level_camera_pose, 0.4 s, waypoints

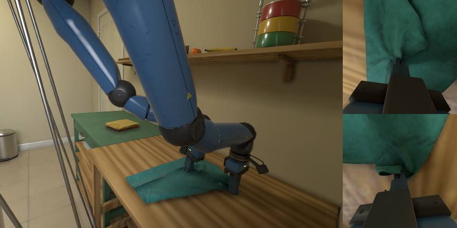R 265 382 531, 0 100 0, 75 0 66, 2. L 102 374 640, -14 98 16, 64 21 -74, 3. Base. Camera 397, 2 21 98, 100 -8 0
R566595383500600500575500566002 L526594410486598516564521426003 B500500500

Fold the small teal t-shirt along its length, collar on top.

R566596383500600500575500566000 L526594409487598515564520426020
